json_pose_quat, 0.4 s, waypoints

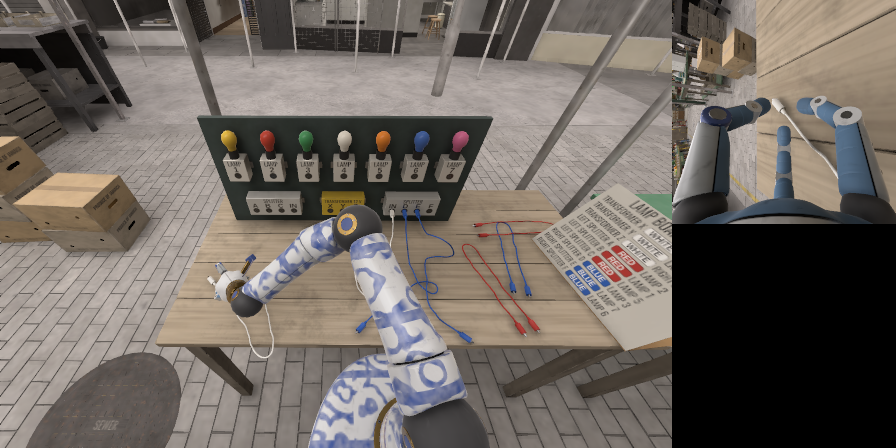R 469 503 66, 61 56 -56, -42 -38 -83, 35, tips 0 -26 146, 22 13 146, -22 13 146. Base. Head 0 46. Camera 21 152 774, 70 0 -72, 0 -100 0
{"arm": {"position": [0.469, 0.503, 0.066], "rotation": [0.429, -0.809, 0.356, -0.187], "gripper": 0.035, "thumb": [0.000, -0.026, 0.146], "index": [0.022, 0.013, 0.146], "middle": [-0.022, 0.013, 0.146]}, "base": [0.000, 0.000, 0.000], "head": [0.001, 0.799]}

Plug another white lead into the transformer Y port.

{"arm": {"position": [0.443, 0.526, 0.063], "rotation": [0.432, -0.814, 0.347, -0.174], "gripper": 0.036}}
